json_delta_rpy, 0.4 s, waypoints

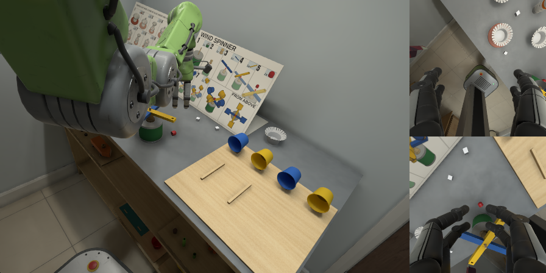R 540 28 141, 0 -1 -100, -77 -64 1, 29, tips 18 -22 146, 18 22 147, -18 23 147, -18 -23 146. L 374 395 233, 0 0 -100, 64 -77 0, 126, tips 18 74 147, 18 -74 147, -18 -74 147, -18 74 147. Base. Camera -10 -399 568, 67 38 -63, 57 -81 12

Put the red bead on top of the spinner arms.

{"right": {"position": {"x": 3.4, "y": -2.9, "z": -20.9}, "rotation": {"roll": 1.1, "pitch": 1.0, "yaw": 28.5}, "thumb": {"thumb_x": 0.0, "thumb_y": 0.4, "thumb_z": 0.0}, "index": {"index_x": 0.0, "index_y": 0.1, "index_z": -0.1}, "middle": {"middle_x": 0.0, "middle_y": 0.4, "middle_z": 0.0}, "ring": {"ring_x": 0.0, "ring_y": -0.1, "ring_z": -0.1}}, "left": {"position": {"x": 0.0, "y": 0.1, "z": 0.0}, "rotation": {"roll": 0.1, "pitch": 0.0, "yaw": 0.0}}, "base": {"forward": 0.1, "left": 0.0, "turn_left": 0.0}}
